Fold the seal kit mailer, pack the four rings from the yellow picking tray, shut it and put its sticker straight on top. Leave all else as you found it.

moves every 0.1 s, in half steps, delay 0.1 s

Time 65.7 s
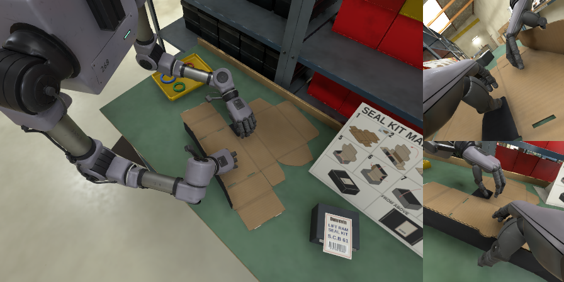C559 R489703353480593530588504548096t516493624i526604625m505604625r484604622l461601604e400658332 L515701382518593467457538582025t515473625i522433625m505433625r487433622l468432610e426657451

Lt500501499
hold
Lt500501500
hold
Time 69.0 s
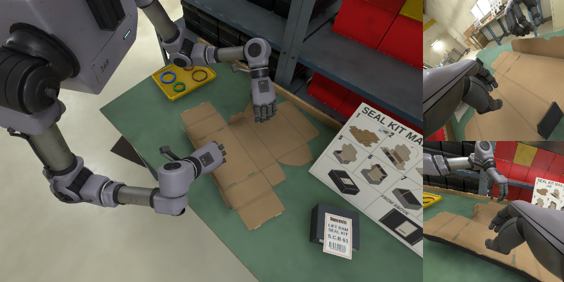C559 R483675347495587549588481543019t515531623i522564625m505567625r487569622l467570609e388655315 L528676385504599489489512599028t515475625i522432625m505432625r487431622l467431610e461654449

R501502494514522511500
Rt500496501
hold
hold
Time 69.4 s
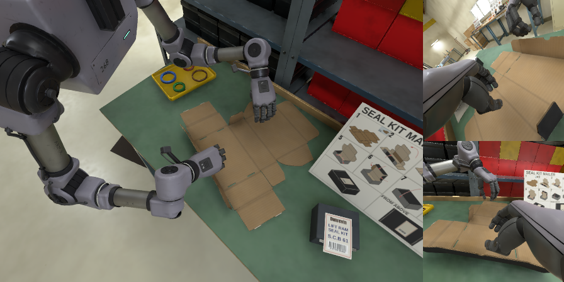C559 R483675346496583556594484531028t515525624i522568625m505569625r487569622l467570609e386654313 L528676385504599489489512599028t515475625i522432625m505432625r487431622l467431610e461654449

hold
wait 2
L502498498
hold
hold
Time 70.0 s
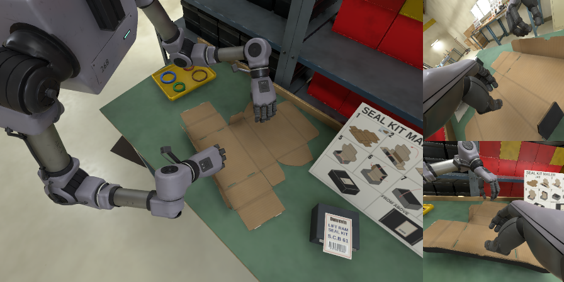C559 R483675346496583556594484531028t515525625i522568625m505569625r487569622l467570609e386654313 L529676384504599489489512599028t515475625i522432625m505432625r487431622l467431610e461654448

hold
hold
R500492500e498490500 L500490500e500490500
R500476500e498476500 L500476500e500476500
R500466500e498464500 L502466500e500464500
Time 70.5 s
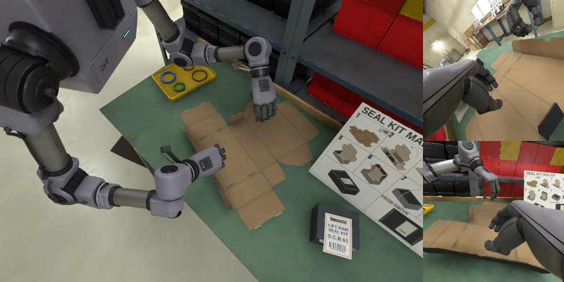C559 R483672346496583556594483531028t515525625i522568625m505569625r487569622l467570609e386652313 L529673384504599489489512599028t515475625i522432625m505432625r487431622l467431610e461652448

R500468500e498464500 L500468500e500466500
R500478500e498476500 L500476500e500476500
hold
L500500500
